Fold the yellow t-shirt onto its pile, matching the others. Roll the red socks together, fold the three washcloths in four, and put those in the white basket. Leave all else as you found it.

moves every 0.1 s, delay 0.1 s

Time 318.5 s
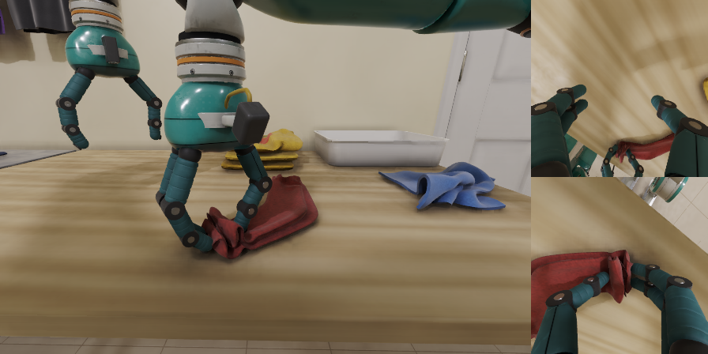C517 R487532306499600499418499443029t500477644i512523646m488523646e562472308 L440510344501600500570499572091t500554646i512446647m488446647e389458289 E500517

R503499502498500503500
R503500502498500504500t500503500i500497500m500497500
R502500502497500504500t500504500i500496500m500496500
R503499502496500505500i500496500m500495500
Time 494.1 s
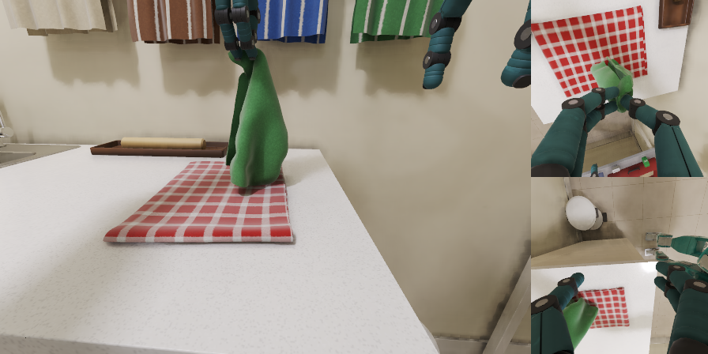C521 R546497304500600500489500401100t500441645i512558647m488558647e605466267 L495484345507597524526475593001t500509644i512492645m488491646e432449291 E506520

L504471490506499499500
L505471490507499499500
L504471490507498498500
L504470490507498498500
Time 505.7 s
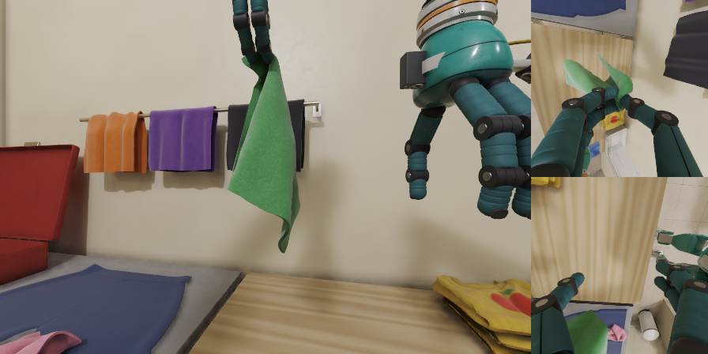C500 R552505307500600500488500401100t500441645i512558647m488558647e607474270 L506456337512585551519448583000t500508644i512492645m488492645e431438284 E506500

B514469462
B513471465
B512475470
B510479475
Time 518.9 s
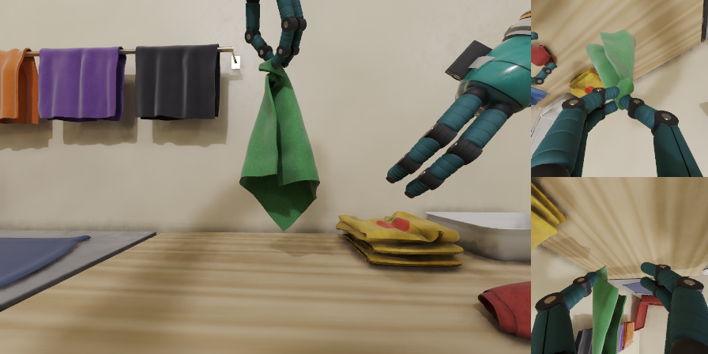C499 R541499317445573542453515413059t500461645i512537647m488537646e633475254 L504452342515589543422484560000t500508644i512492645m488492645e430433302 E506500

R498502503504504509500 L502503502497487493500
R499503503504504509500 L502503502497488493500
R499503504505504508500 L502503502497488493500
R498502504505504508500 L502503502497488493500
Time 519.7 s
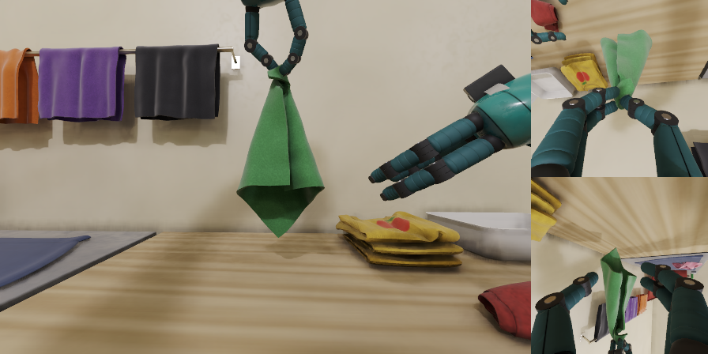C499 R540501320435550558439513421059t500461645i512537647m488538646e637478243 L506455344518589541404506527000t500508644i512493645m488492645e430435303 E506500

R498502504504504509500 L502503502497488493500
R499503504505504508500 L502503502497488493500
R498503504505504508500 L502503502497488493500
R498503504505504509500 L503502501497488493500
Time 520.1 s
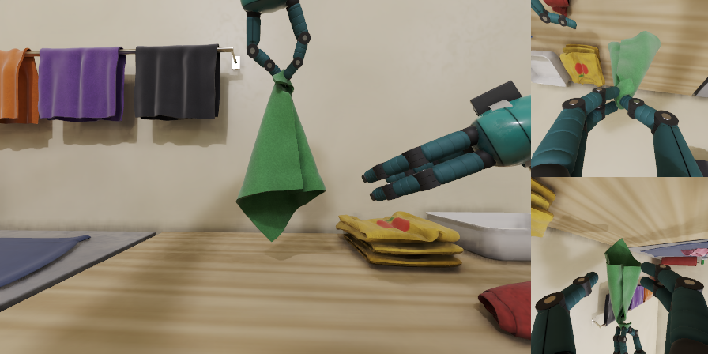C499 R539501322433535565433509427059t500461645i512538647m488538646e637489239 L507456345520589540402519506000t500508644i512493645m488492645e430436304 E506500

R498502503505504509500 L503502501497489494500e498496497
R499502502503503507500 L505503500498492496500e495476486
R500501502502503504500 L502501500499494496500e492458474
R500501502503502503500 L501500499499495496500e495453468
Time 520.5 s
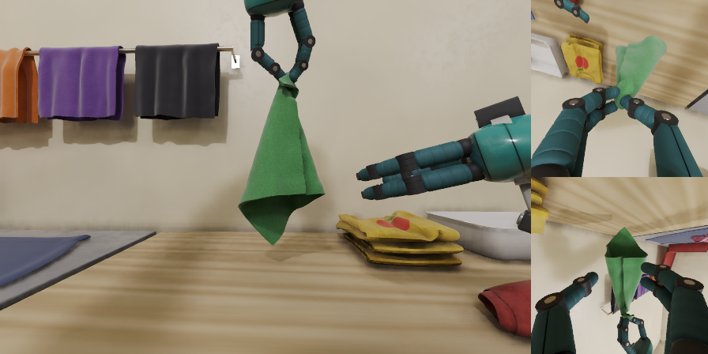C499 R538501323433525570429505430059t500461645i512538647m488538646e635499238 L509457345521589540403525494000t500508644i512493645m488492645e429432301 E506500

R499502501503502504500 L499501501498494496500e501458468
R499502502502502505500 L500500503498493496500e506464470
R499502502502502506500 L501501503498492495500e509471473
R499502502503503505500 L500501502499494496500e508481481
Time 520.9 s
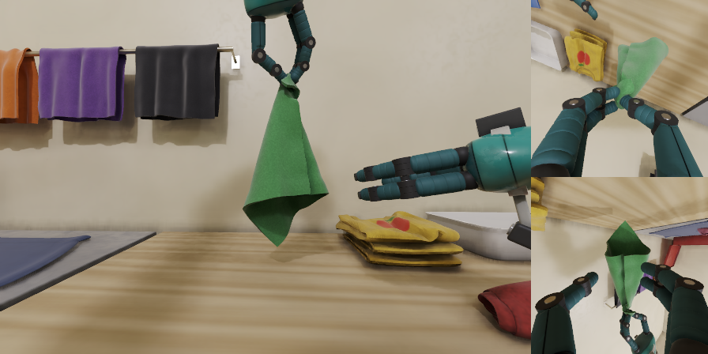C499 R538502324434518573427503432059t500461645i512538647m488538646e633507236 L509457345522589540406531483000t500508644i512493645m488492645e429413288 E506500

R499501502503503504500 L499501502499496498500
R499500502502502504500 L500500502499498499500e503497498
R500501502501501503500 L500501502499498499500e502498499
R500501501501501502500 L500500501499499499500e501499499
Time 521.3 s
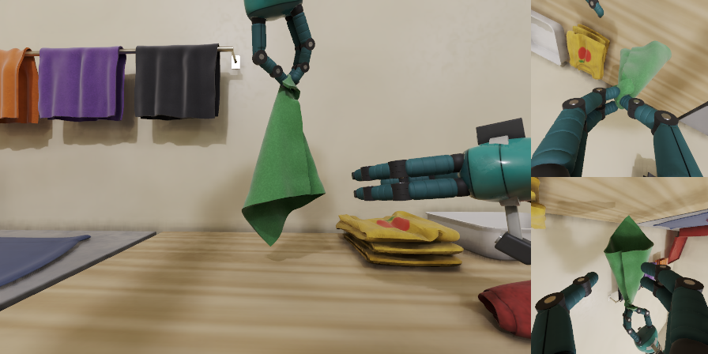C499 R537502325435511576424501435059t500461645i512538647m488538646e629516234 L509458346523589540409534478000t500508644i512493645m488492645e432408283 E506500

R499501500501501502500 L500500501499499499500
hold
L500500501t500489495
hold
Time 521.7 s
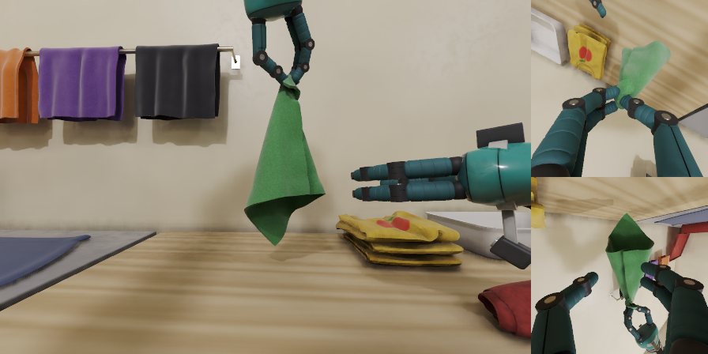C499 R537502325436509576423500436059t500461645i512538647m488538646e627519233 L509457347524589539409535476000t500508644i512493645m488492645e432408283 E506500

hold
hold
hold
hold
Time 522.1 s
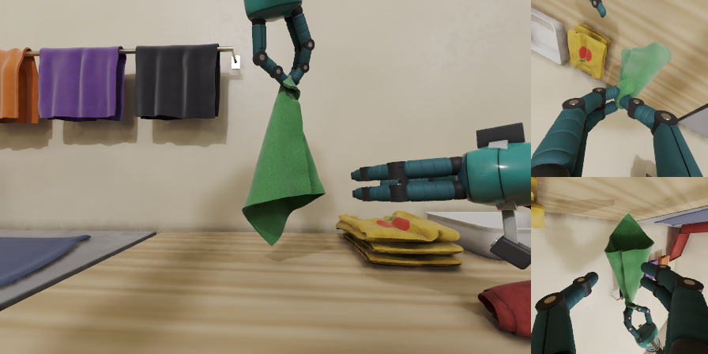C499 R537502325436509576423500436059t500461645i512538647m488538646e627519233 L509458347524589539409535476000t500508644i512493645m488492645e432408283 E506500

hold
hold
hold
hold
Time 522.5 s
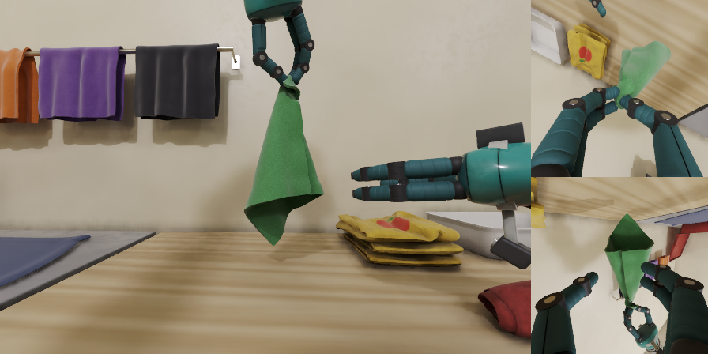C499 R537502325436509576423500436059t500461645i512538647m488538646e627519233 L509458347524589539409535476000t500508644i512493645m488492645e432408283 E506500

hold
hold
hold
hold
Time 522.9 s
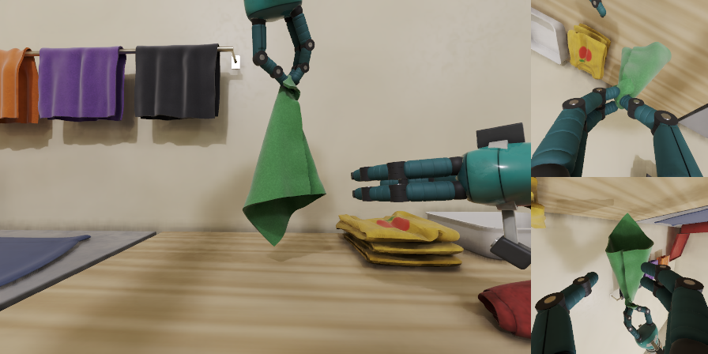C499 R537502325436509576423500436059t500461645i512538647m488538646e628519233 L509458347524589539409535476000t500508644i512493645m488492645e432408283 E506500

hold
hold
hold
hold
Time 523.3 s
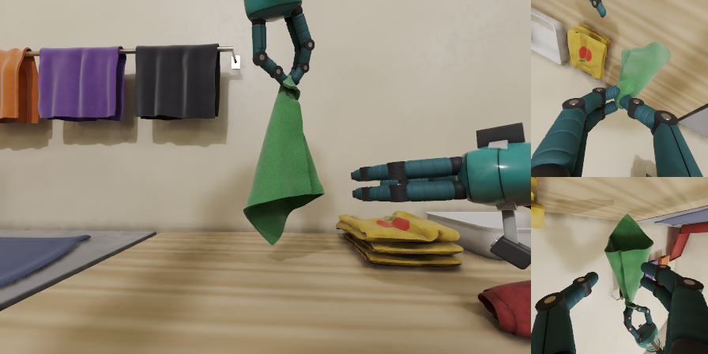C499 R537502325436509576423500436059t500461645i512538647m488538646e628519233 L509458347524589539409535476000t500508644i512493645m488492645e432408283 E506500

hold
hold
hold
hold
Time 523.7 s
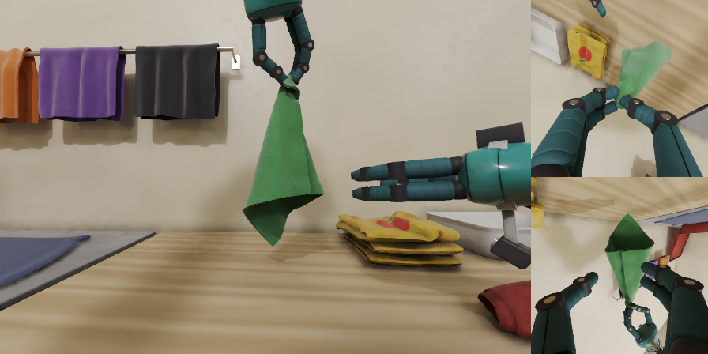C499 R537502325436509576423500436059t500461645i512538647m488538646e628519233 L509458347524589539409535476000t500508644i512493645m488492645e432408283 E506500

hold
hold
L500501499499499501500
L499501498499499502500
L499501498498500504500
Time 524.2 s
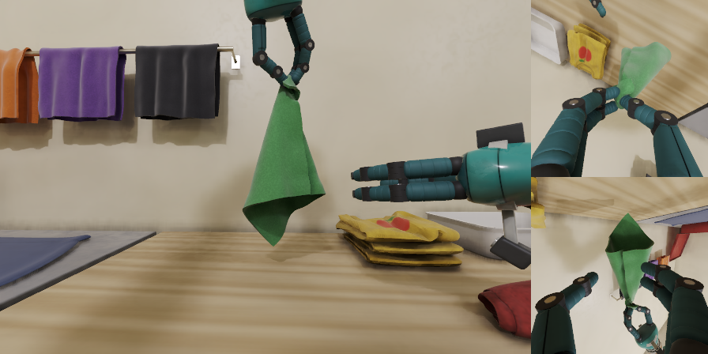C499 R537502325436509576423500436059t500461645i512538647m488538646e628519233 L509458347523589539409534475000t500508644i512493645m488492645e433408283 E506500

L498501499496501506500e508504506
L497501499495501508500e511507510
L496501499494500509500
L497502498494500510500
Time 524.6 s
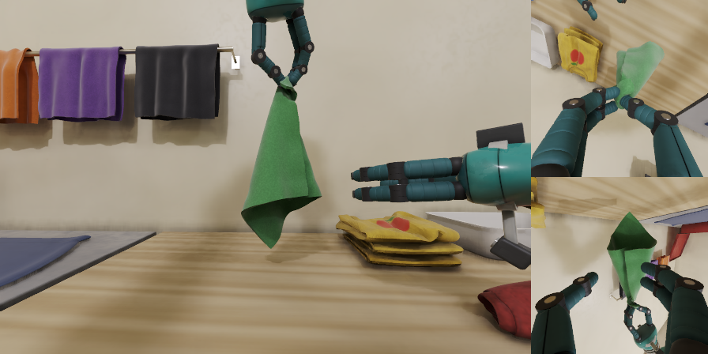C499 R537503325436509576423500436059t500461645i512538647m488538646e627519233 L508458346516593534407525475000t500508644i512493645m488492645e436409285 E506500

L497501497494501510500m500509497
L496502498494501510500
L496502499494501510500
L497502499494501511500t500488494i500509497
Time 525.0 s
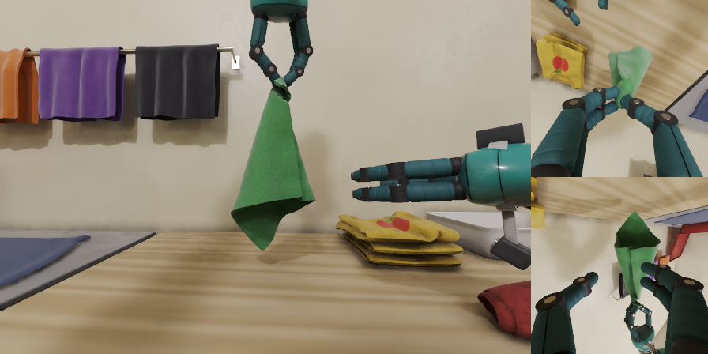C499 R537503325436509576423500436059t500461645i512538647m488538646e627519233 L506459345502597525404509474000t500508644i512493645m488492645e444411287 E506500

L497502498494500511500m500509496
L497502498493500510500
L496502498493501510500
L496502498494501510500
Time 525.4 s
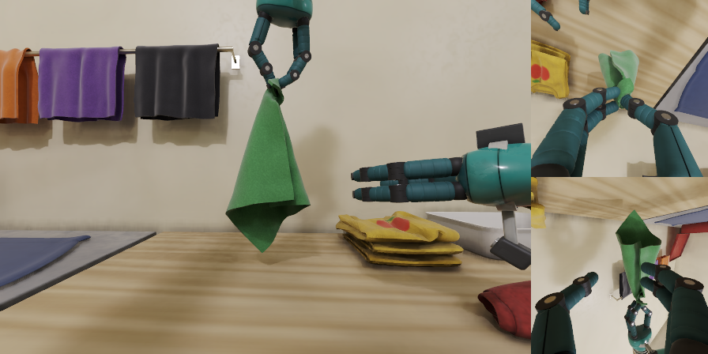C499 R537503325436509576423500436059t500461645i512538647m488538646e627519233 L504460344487598515404491475000t500509644i512493645m488493645e454414289 E506500

L496502498494501511500
L496503498494501511500
L497503499494501510500
L496502499494500510500
